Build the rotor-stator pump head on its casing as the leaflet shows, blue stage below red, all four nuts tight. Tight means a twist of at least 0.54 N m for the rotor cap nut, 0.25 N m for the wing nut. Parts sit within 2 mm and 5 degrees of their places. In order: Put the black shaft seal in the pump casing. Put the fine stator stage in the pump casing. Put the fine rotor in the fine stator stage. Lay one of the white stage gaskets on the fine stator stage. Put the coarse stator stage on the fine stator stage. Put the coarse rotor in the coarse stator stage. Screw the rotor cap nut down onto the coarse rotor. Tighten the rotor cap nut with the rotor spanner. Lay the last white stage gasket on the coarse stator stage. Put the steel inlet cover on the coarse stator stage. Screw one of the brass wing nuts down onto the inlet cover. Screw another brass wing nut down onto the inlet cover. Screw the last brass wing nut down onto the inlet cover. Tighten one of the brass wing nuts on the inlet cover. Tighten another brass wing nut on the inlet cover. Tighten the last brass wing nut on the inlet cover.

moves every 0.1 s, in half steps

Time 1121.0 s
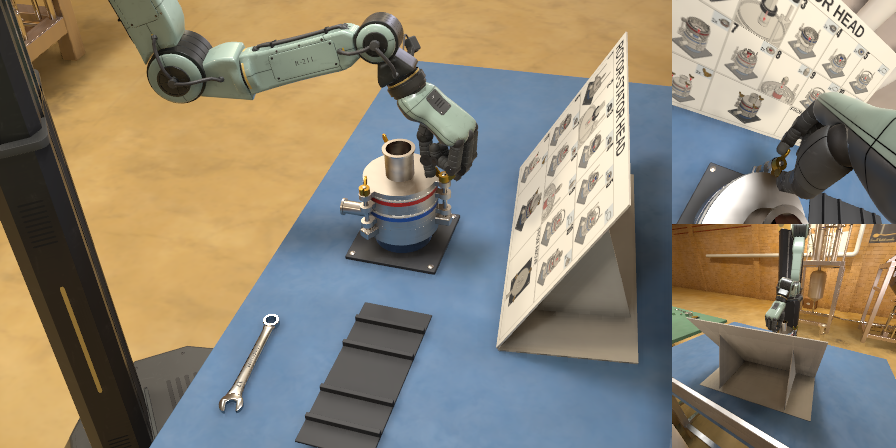C538 R523736581492600504586509449011t507534648i523576650m508553590r487548580e415688603

R498500499500500500500t529508499
Rt531508499
Rt533509498i495500499
Rt534510498i495499499
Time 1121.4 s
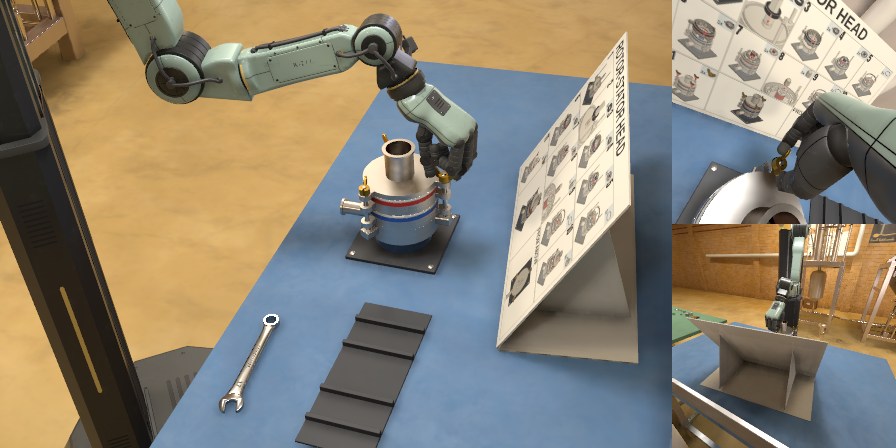C538 R523736581493600505587509452011t508534648i522576650m508553590r487548580e415688602

R500500500500500500500
Rt535511497i495499499
Rt535512497i495499500
Rt535513497
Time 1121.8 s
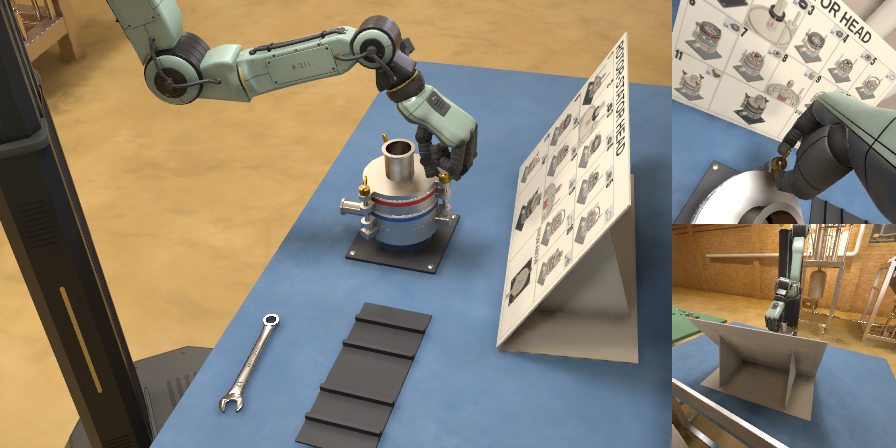C538 R523736581493600505589509456011t509534648i521576650m508553590r487548580e414688602

Rt535512496i494500499
R498500499496510502500t535511497i494502499
R498500496496502502500t535512496
R497500494497488501500i494502499
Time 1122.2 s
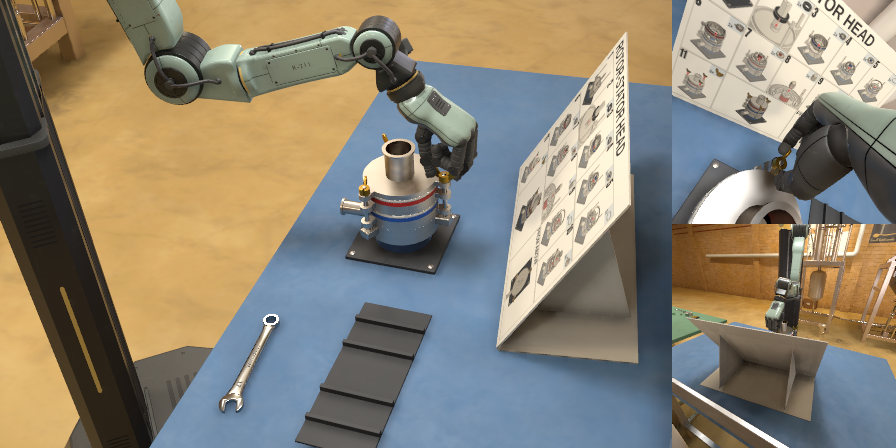C538 R523736581492600504592509461011t511534648i521577650m508553590r487548580e414688602

R499500495499480502500t534512496i494502499
R500500496500476500500t532512496i494502499
R499500497501476498500t530512496i494502500
R501500498501476498500t528512496
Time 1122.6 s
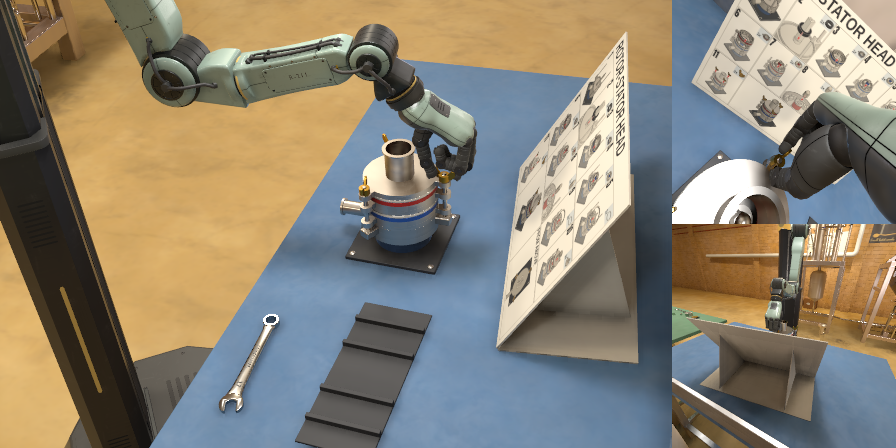C538 R523736580492600504598509484010t520536648i520578650m508553590r487548580e414688600

R503500499503474499500i494502500
R503500502503474499500t523510496
R502500504503472499500
R503500506503472499500t518509497
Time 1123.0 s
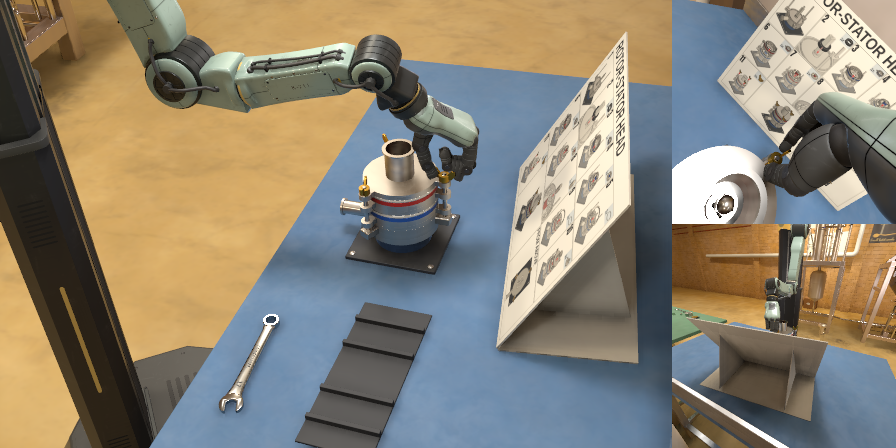C538 R523736579492600503599508509010t530538648i520582651m508553590r487548580e416687597

R504498509503470499500t516507497
R502482513503478499500t509506498i495498499
R501458514t506505498i497497499
R490432517501500498500t503505498i499497499
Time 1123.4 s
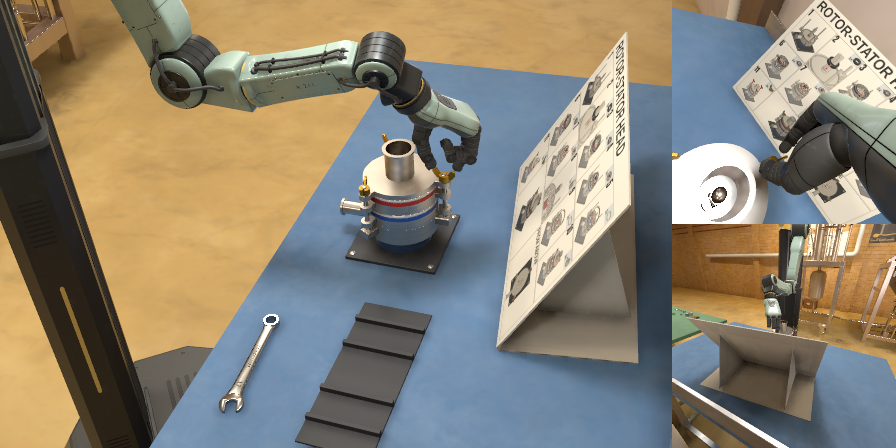C538 R523730581492600503597507522007t537540647i520580650m508553590r487548580e419686595

R471416518499500497500t498503500i500498500
R452418518498500496500t487494502i500499500
R439424520499502495500t485493502
R432432525499502495500t487494501
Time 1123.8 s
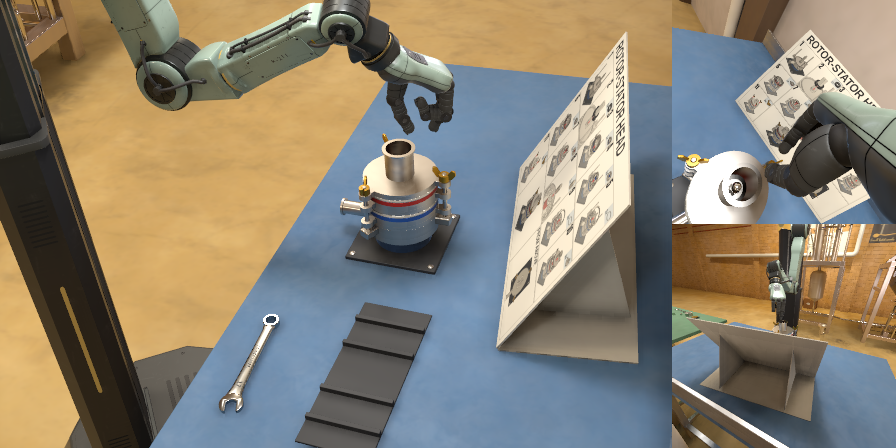C538 R512712585497600501598502521010t524536648i520579650m508552590r487548580e412688598

R428442528498500496500
R438464526499500497500
R456492520500498500500
R475506511500498500500
